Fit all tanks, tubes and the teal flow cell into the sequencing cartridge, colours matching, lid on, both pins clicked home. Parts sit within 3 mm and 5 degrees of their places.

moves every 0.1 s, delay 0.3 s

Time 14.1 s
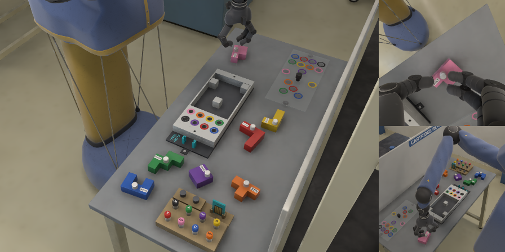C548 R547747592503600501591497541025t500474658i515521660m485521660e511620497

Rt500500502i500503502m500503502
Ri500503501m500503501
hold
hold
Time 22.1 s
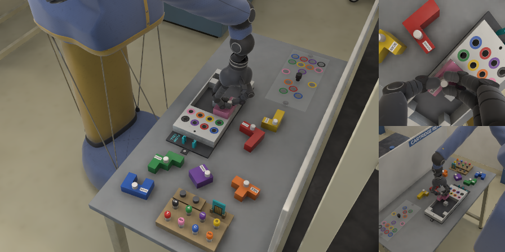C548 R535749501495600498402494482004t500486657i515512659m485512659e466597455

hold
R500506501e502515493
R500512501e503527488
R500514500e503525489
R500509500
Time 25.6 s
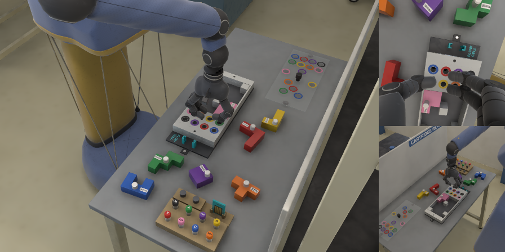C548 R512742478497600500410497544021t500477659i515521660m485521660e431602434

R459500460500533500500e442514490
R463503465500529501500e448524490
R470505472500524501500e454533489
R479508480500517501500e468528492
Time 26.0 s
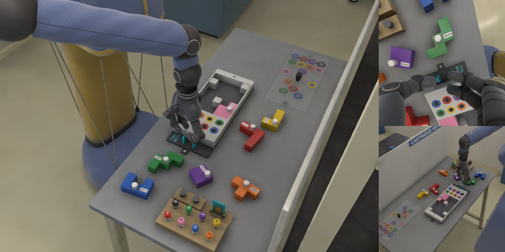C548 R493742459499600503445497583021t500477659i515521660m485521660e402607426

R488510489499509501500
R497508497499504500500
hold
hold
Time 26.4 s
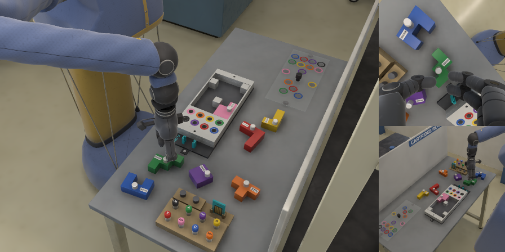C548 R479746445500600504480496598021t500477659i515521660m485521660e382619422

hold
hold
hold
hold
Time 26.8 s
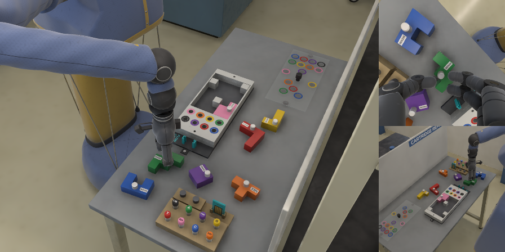C548 R479747444500600503482497598021t500477659i515521660m485521660e381620421

hold
R500505500
R500513499500499501500
R500516499e503517495
R500514499e498524494
R499512500
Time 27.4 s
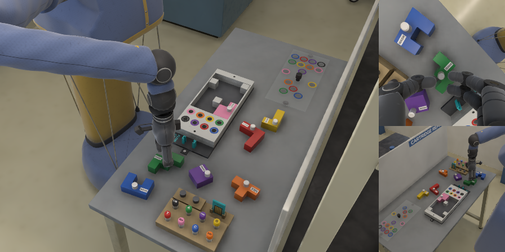C548 R479750444499600504481496598021t500477659i515521660m485521660e383621421

R500508501
R500503502
hold
R500499502
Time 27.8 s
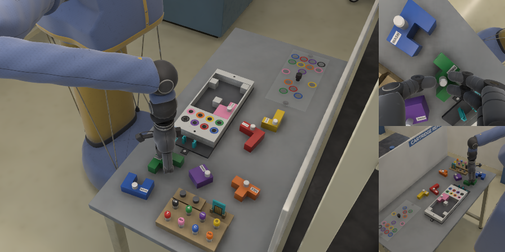C548 R479756443499600504481496598021t500477659i515521660m485521660e383628419

hold
Rt500504500i500495500m500496500
Rm500495500
Rt500504500i500495500m500495500
Rt500504500i500495500m500495500
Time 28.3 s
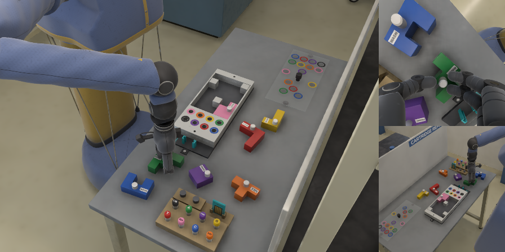C548 R479757443499600503481496598020t500478659i515521660m485521660e383628419

Ri500495500m500495500
Rt500503500i500495500m500495500
Rt500499500i500495500m500500499
Ri500495499
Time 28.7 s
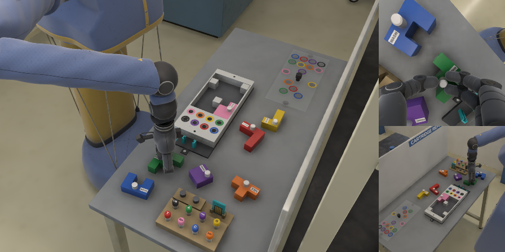C548 R479756443499600503481496598009t500483659i515514660m485515661e383628419

Rt500501499i500499499m500498499
Rt500505497i500498498m500495498
R500496501t500507497i500497498m500493498
R500486501
R500473502
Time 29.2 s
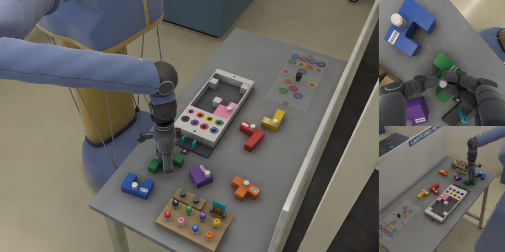C548 R479757444499600503481496598007t500482659i515510660m485514660e383628419

R500463502i500496498m500493497
R501460503500501500500t500506497e493483505
R506465510500505500500t500507497i500496498e502483505
R514473520499510501500t500508496i500496498m500492496
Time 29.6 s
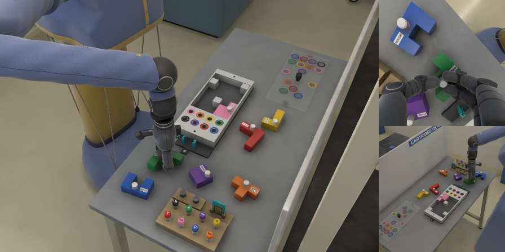C548 R479749444499600503481496598005t500484658i515510660m485513661e380624420

R524483533499516501500i500495498m500491496
R532489544500522500500t500508496m500490495e540492502
R536494551500526500500e548493503
R538496555500528500500e555495505
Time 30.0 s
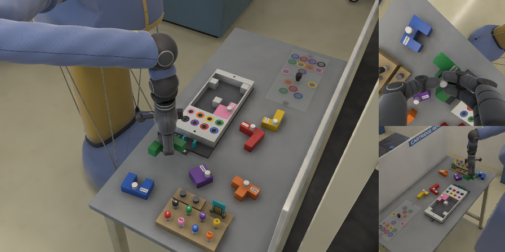C548 R482737448500600503489497599004t500485658i515509659m485513661e383618422

R539498556500529500500e557499506
R539498557501529499500e558500510
R539499556501529499500e557500512
R539499556501529499500e559501516
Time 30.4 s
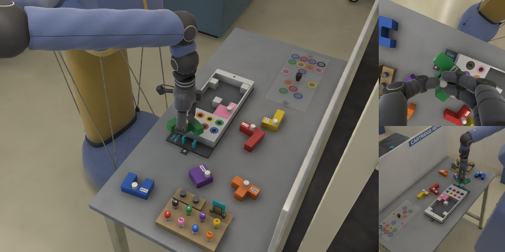C548 R499734471500600502531498595003t500485658i515508659m485513661e411614425

R539499556501529499500e558504518
R539499556501529499500e558505521
R539499555501529499500e557505524
R537500554501528499500e554507526
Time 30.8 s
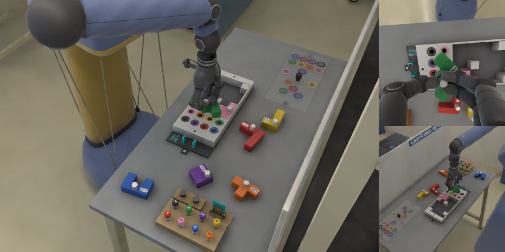C548 R516735495501600501568498574003t500485658i515508659m485513661e438613432

R534502549501525499500e547509524
R530505543501522499500
R523511533500517499500
R516516523500512499500
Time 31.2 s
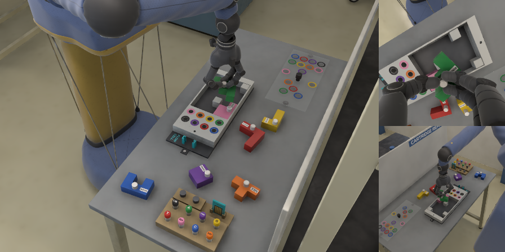C548 R532735518502600501592498540003t500485658i515508659m485513661e463614445

R508516512500507499500
R502513505
R499507501
hold
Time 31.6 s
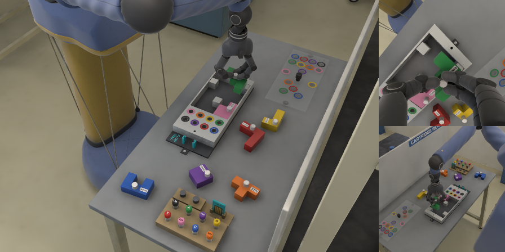C548 R541741530503600501598497517003t500485658i515508659m485513661e475621451

hold
hold
hold
Ri500497499m500489494
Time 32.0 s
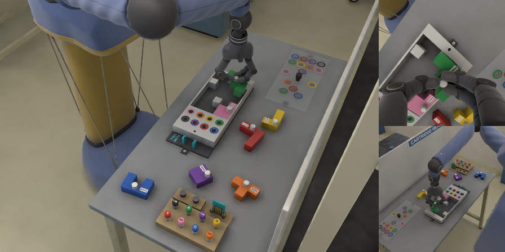C548 R541744531503600501599497517003t500485658i515508659m485513661e475622451

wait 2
R500501502500499499500
R500502502499498498500
R500503502498498497500
R500503503498499497500
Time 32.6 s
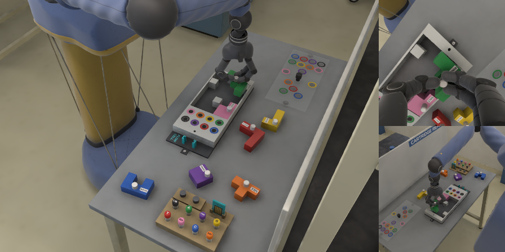C548 R541744531503600501599496517003t500485658i515508660m485513661e475623451

R500504503498499498500e503499503
R500505502e503502502
R501506501e501505499
R500506501
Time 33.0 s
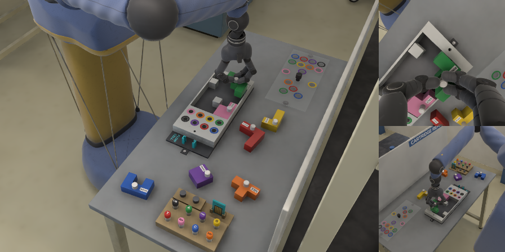C548 R541746531507600499598493519003t500485658i515508660m485513661e476623452

hold
R499500501
hold
hold
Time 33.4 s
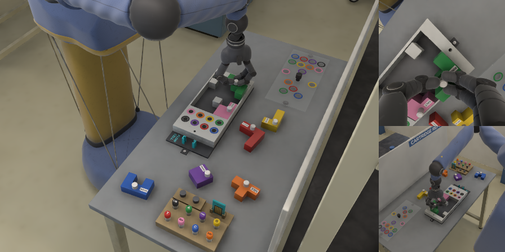C548 R542749531508600498598493520003t500485658i515508660m485513661e477624452

R500505502
R501512502
R501514501
R501510501
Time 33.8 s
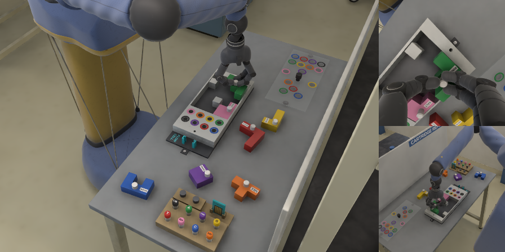C548 R542750531508600498598493520003t500485658i515508660m485513661e477625452

hold
R500500502
hold
hold
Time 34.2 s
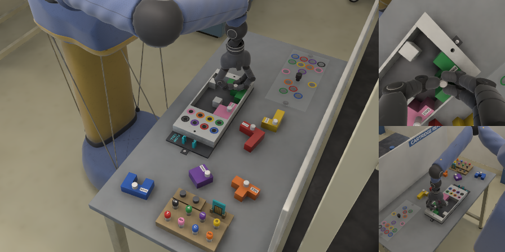C548 R542754531508600498598493520003t500485658i515508659m485513661e478628452

Rt500504499i500499500m500494497
Rt500500501i500499500m500499500
Rt500498500i500502500m500501500
Rt500497500i500503500m500503500
Rt500496500i500505500m500504500
Rt500492500i500513500m500508499
Rt500491501i500514500m500508499
Rt500492501i500510500m500505499
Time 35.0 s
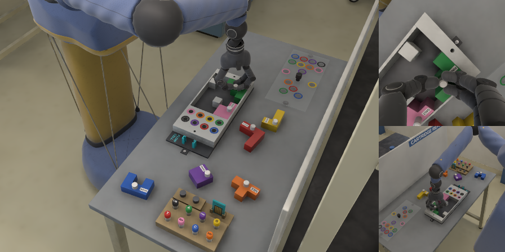C548 R542755531508600498598493520007t500483658i515509659m485515661e478628452

Rt500494502i500503501m500501500
Rt500495502
hold
Rt500502500i500499500
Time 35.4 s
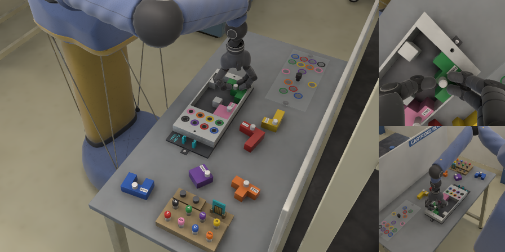C548 R542755531507600498598493520024t500476657i515522659m485522660e478628452

R500498501t500505499
hold
R500493501t500504500
R500483502
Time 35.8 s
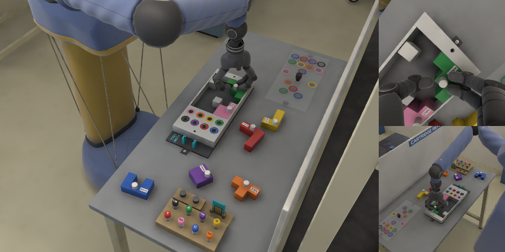C548 R542755531508600498598493520026t500473659i515521660m485521660e478628452

R503476497500501500500t500502500
R509475488500503500500e490484497
R518480475500506501500e489488495
R528486463501509501500e489496493
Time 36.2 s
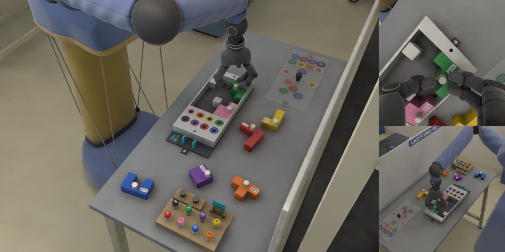C548 R542749530508600498598493519021t500478659i515521660m485521660e477625451

R534493454501511501500e491503492
R537496450501512501500e495506494
R536499450501512501500e499508497
R535500453500511501500e502508499
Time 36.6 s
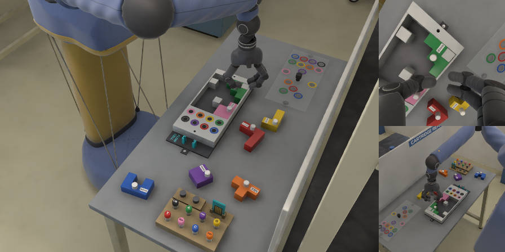C548 R553743515506600498600494507021t500478659i515521660m485521660e472622449

R531502459500510500500e505509501
R526505466500509500500e507510502
R518508476499506500500
R509509488
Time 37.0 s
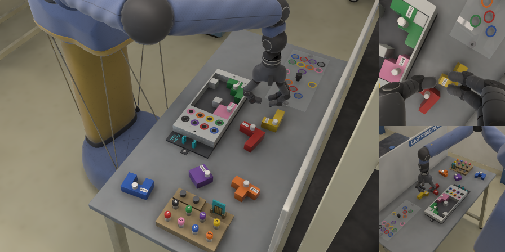C548 R567743497504600500600496492021t500478659i515521660m485521660e472624448

R503508497499501499500
hold
hold
hold
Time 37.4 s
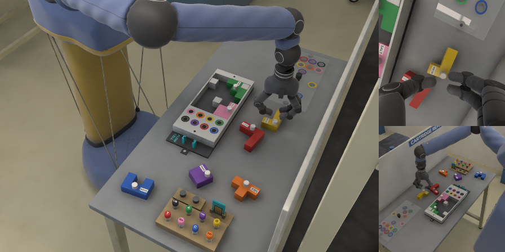C548 R573747487503600500599497485021t500478659i515521660m485521660e475628449

hold
R500499501
hold
hold
hold
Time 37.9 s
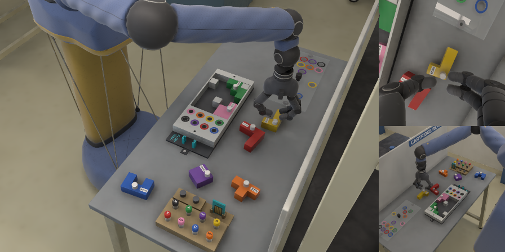C548 R573747487504600499599496485021t500478659i515521660m485521660e475628449

R501506501
R502513500
R502516500
R501515501
R500512501500500500500
R500508501
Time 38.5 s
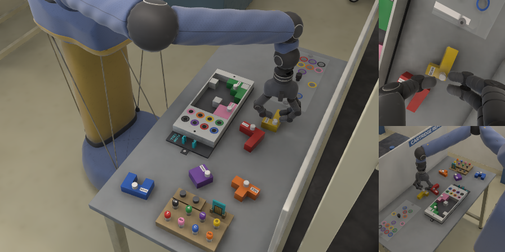C548 R574750487504600499599496484021t500478659i515521660m485521660e475630449

R499504501
hold
hold
Rt500499500
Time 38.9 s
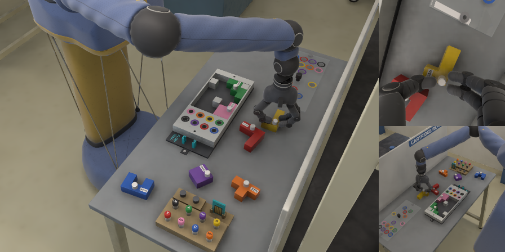C548 R574756487503600500599497484021t500478659i515521660m485521660e476634449

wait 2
Rt500504500i500495500m500495500
hold
Ri500495500m500495500
Rt500503500i500495500m500495500
Rt500503500i500495500m500495500
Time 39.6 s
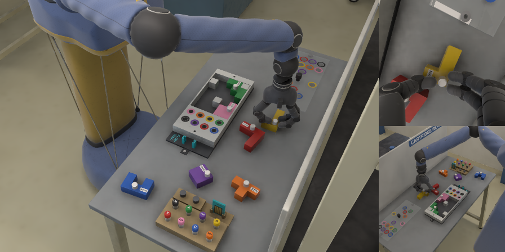C548 R574756487503600499599497484018t500479658i515519660m485519660e476634449

Ri500495500m500495500
Rt500498501i500501500m500495500
Ri500501500m500495500
Rt500499500i500499499m500498499
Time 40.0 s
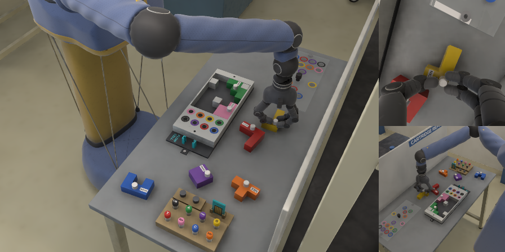C548 R574757487504600499599496484008t500483658i515514660m485514660e476634449

Rt500504498i500496498m500498498
Rt500507497i500494497m500497497
Rt500506498i500495498
R500492502t500505498i500495498m500497498e501495502
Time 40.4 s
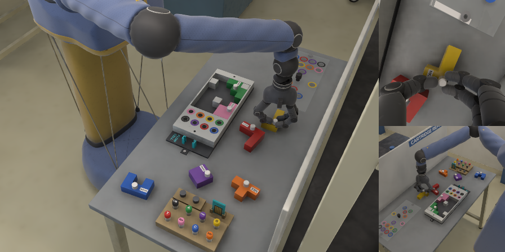C548 R574756487503600499599496484008t500482659i515514660m485510660e476634449

R500479502e500487503
R500466502t500505497i500494497m500496498e497482502
R500458501t500506497e495479502
R496460503500495500500i500493497m500495498e494478502
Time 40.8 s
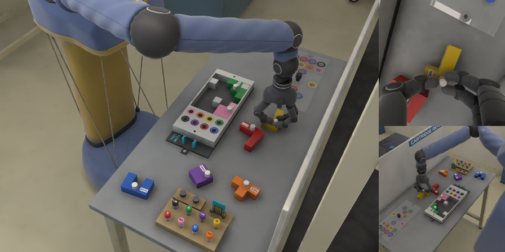C548 R574755487503600499599496485005t500484658i515513660m485510659e476631449

R490468507500485501500t500507496i500492496e493479501
R484480511499477501500e493483500
R480489513499471501500t500508496i500492496m500495498e492486499
R478494514499468501500e491488498
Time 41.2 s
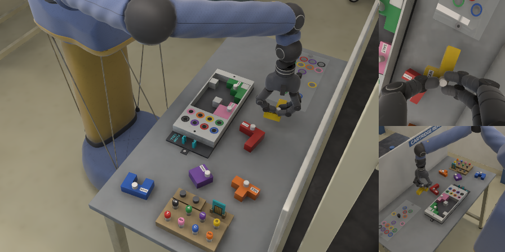C548 R573739488504600499599496490004t500484658i515513660m485509659e472621449

R477497515500466502500e492488499
R476498515500465502500e492488499
R476498515499465501500e492489499
R476498515499465501500e492490498
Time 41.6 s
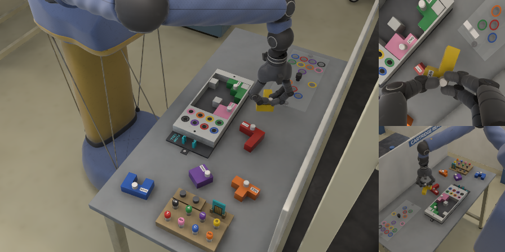C548 R564735493503600499594497534003t500485658i515513660m485508659e468614449

R476499515500466501500e492490499
R476499515500465502500e492490499
R476499515500465502500e493490500
R476498515500465501500e493490500
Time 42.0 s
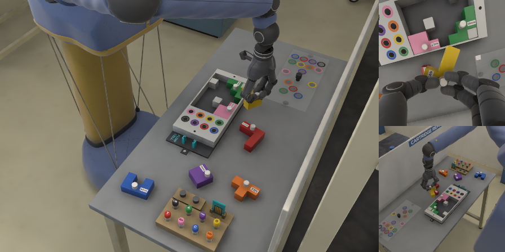C548 R554735499502600499564499577003t500485658i515513660m485508659e464608448

R476499515500465501500e493491500
R476498515501465501500i500491495m500497499e494491501
R476499516501465502500e494491501
R476498515500465501500e495491502
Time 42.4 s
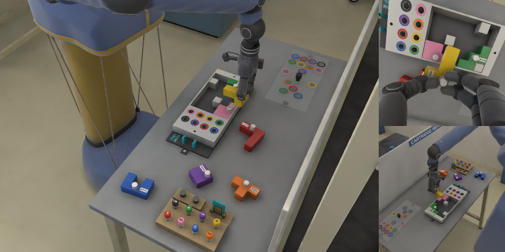C548 R543735504501600499517500599003t500485658i515513660m485508659e461603449

R476499515500465501500e495492501
R476498515501465501500e495492501
R476499515501465502500e495492501
R477498515501466501500e495493502
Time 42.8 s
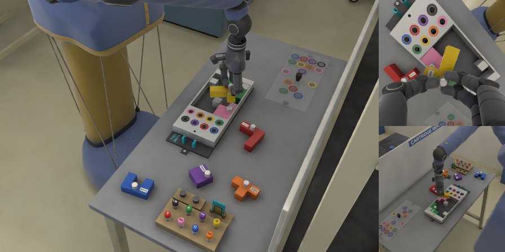C548 R533735510500600500465500594003t500485658i515513660m485508659e458598449

R477499515501466501500e495494501
R477501514501467501500e497495501
R479503513501470501500e498497500
R483508511501475501500e502503500
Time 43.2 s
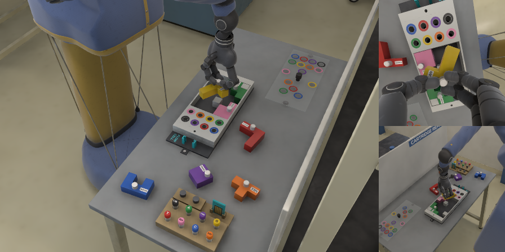C548 R522735516498600500423499564003t500485658i515513660m485508659e456594451

R486515509501480501500e505510498
R491518507501486501500e507512498
R496516504
R499510502
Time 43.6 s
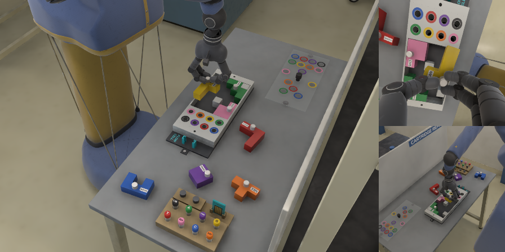C548 R514738521497600500404497527003t500485658i515513660m485508659e458594451

R500504502
hold
hold
R500498501
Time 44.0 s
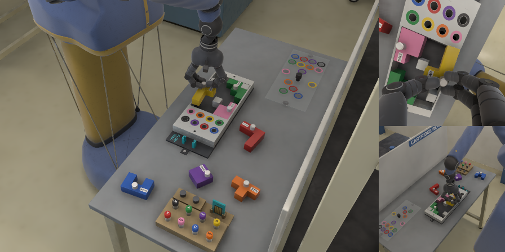C548 R512744522496600501402496518003t500485658i515513660m485508659e460598451

Ri500490494m500497499
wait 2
R500498501
hold
R500499501
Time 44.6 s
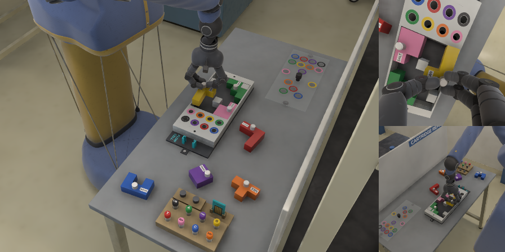C548 R512744522496600501402496518003t500485658i515513660m485508659e460598451

R500499501
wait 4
R500500502498501500500
R500500502497502501500
R500501502497502501500m500498500
R500501501497502501500
R499501501497502502500
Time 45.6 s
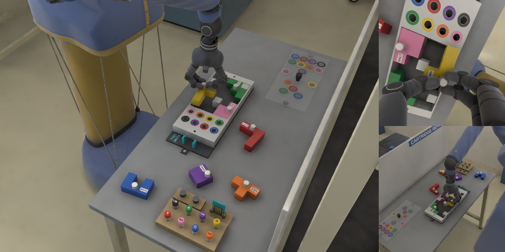C548 R512745522496600499402496519003t500485658i515513660m485508659e462597452

R500500502497502502500
R500502502497502501500
R500505502
R499506501
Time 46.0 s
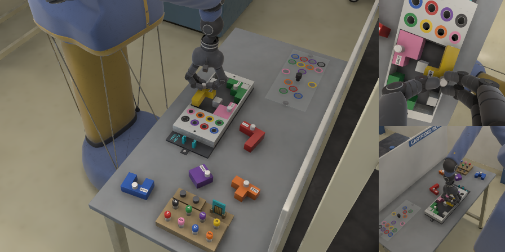C548 R512745522494600496403495522003t500485658i515513660m485508660e464597454

R499506501
hold
R499501501
hold
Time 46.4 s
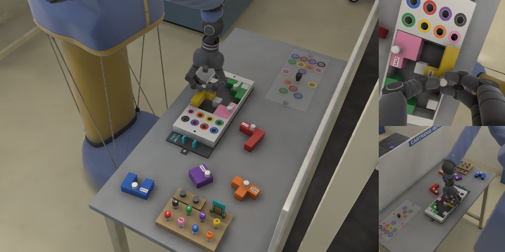C548 R512748522493600494403495524003t500485658i515513660m485508660e468599456

hold
R499495501
R499490501
R500489502
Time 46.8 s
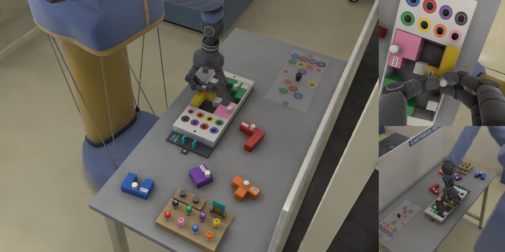C548 R512748522493600493403495524003t500485658i515513660m485508660e468599456

R500490502
R501493502
hold
R500499501
